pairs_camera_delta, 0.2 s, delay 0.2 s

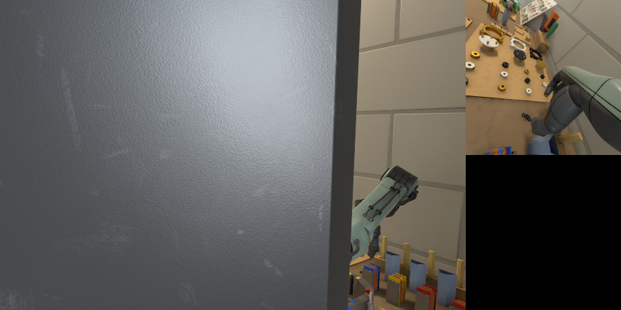R 399 275 970, 3 98 18, -6 -18 98, 39, tips 20 14 146, 21 91 134, 8 52 90, -13 49 80. Base. Camera 431, 1 -100 -9

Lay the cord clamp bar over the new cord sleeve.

position x=+6 y=+9 z=-8 rotation rx=-5.6 ry=+5.1 rz=+2.6 grip=-21 thumb thumb_x=+2 thumb_y=+16 thumb_z=-17 index index_x=+2 index_y=-12 index_z=-3 middle middle_x=+0 middle_y=+0 middle_z=+0 ring ring_x=+0 ring_y=+0 ring_z=+0 | base forward=+0 left=+0 turn_left=+0.0
